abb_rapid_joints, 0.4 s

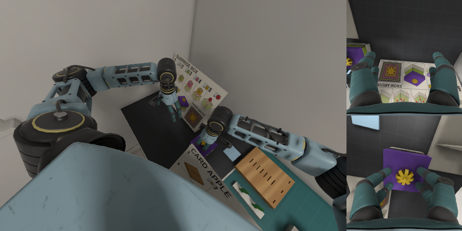R joints 72 18 -97 103 70 -82 -80, 368 6 107, 0 0 -100, -98 21 0, 50, tips 18 -33 131, 19 33 131, -19 33 131, -19 -33 131. L joints 56 63 -63 123 -105 95 126, 395 234 190, 0 0 -100, 34 94 0, 112, tips 19 66 131, 19 -66 131, -19 -66 131, -19 66 131. Torso joints 780. Base. Camera 114 37 664, 46 28 -84, 52 -86 0
T_ROB_R: MoveAbsJ [72.2,17.9,-97.1,103.1,70.3,-81.9,-80.2], vmax, fine, tool0;
T_ROB_R: g_MoveTo 50.3;
T_ROB_R: Set_thumb [18.1,-33.2,131.3];
T_ROB_R: Set_index [18.6,33.3,131.2];
T_ROB_R: Set_middle [-18.6,32.9,131.2];
T_ROB_R: Set_ring [-18.6,-33.0,131.3];
T_ROB_L: MoveAbsJ [55.7,62.9,-62.8,123.2,-104.9,94.7,126.1], vmax, fine, tool0;
T_ROB_L: g_MoveTo 111.7;
T_ROB_L: Set_thumb [18.7,66.2,131.3];
T_ROB_L: Set_index [18.6,-66.4,130.9];
T_ROB_L: Set_middle [-18.6,-66.2,131.2];
T_ROB_L: Set_ring [-18.6,66.2,131.0];
Set_torso [779.9];
Set_base [0.0,0.0,0.0];

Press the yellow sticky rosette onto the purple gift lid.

T_ROB_R: MoveAbsJ [73.9,20.0,-96.0,109.1,71.7,-84.3,-76.8], vmax, fine, tool0;
T_ROB_R: g_MoveTo 40.7;
T_ROB_R: Set_thumb [18.2,-28.9,131.1];
T_ROB_R: Set_index [18.6,28.9,131.0];
T_ROB_R: Set_middle [-18.6,29.0,131.0];
T_ROB_R: Set_ring [-18.6,-29.5,131.1];
T_ROB_L: MoveAbsJ [55.7,63.0,-62.9,123.2,-105.0,94.6,126.1], vmax, fine, tool0;
T_ROB_L: Set_thumb [18.6,66.3,131.1];
T_ROB_L: Set_index [18.6,-66.3,131.0];
T_ROB_L: Set_middle [-18.6,-66.3,131.1];
T_ROB_L: Set_ring [-18.6,66.1,131.1];
Set_torso [780.8];
Set_base [0.0,0.1,0.0];
